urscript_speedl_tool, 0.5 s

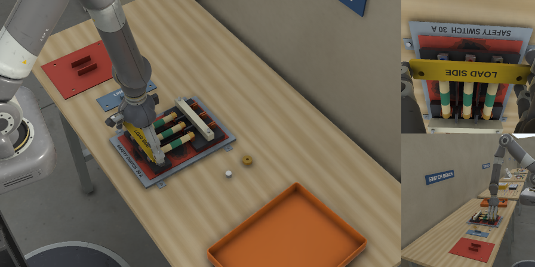R -221 1356 1164, 0 100 0, -56 0 83, 152, tips 0 -97 173, 30 94 175, 0 103 170, -30 94 175. Base. Camera 2293, -3 75 66, 100 4 0

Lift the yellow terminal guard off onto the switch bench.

speedl(in_tool([-0.026, 0.012, -0.094, 0.00, 0.00, 0.00]), a=5)
rq_move(0)
set_thumb([0.000, -0.002, -0.001])
set_index([0.000, 0.000, 0.000])
set_middle([0.000, -0.006, 0.003])
set_ring([0.000, 0.000, 0.000])
set_base([0.000, 0.000, 0.000])
